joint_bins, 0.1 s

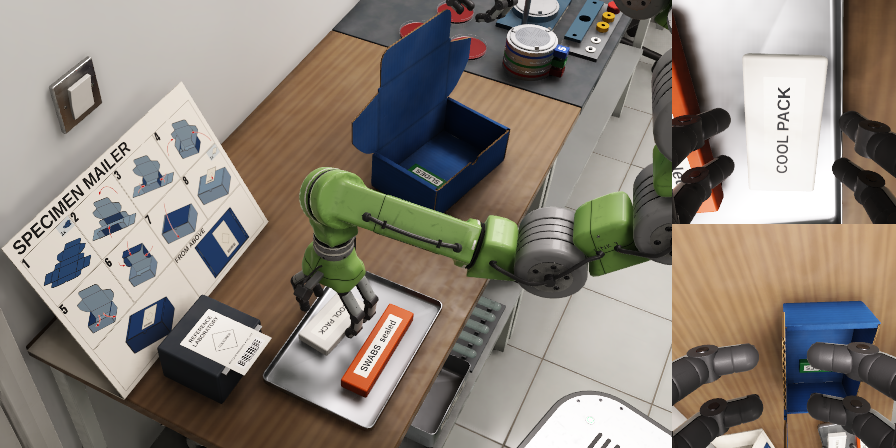R joints 4 29 55 27 137 146 -57, 626 -173 232, -2 25 -97, -100 -1 2, 28, tips 18 -22 131, 18 22 131, -18 22 131, -18 -22 131. L joints 29 -5 43 65 133 130 -70, 452 403 40, 0 0 -100, 99 11 0, 72, tips 19 44 147, 18 -44 147, -18 -44 147, -18 44 147. Torso joints 799. Base. Camera -123 1032 1129, 46 -51 -72, -74 -67 0

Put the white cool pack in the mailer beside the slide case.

128 128 128 128 128 128 128 56 128 128 128 128 128 128 128 128 128 128 128 128 128 127 127 129 129 127 129 132 128 128 128 128 129 128 128 129 128 128 127 128 128 128 128 128
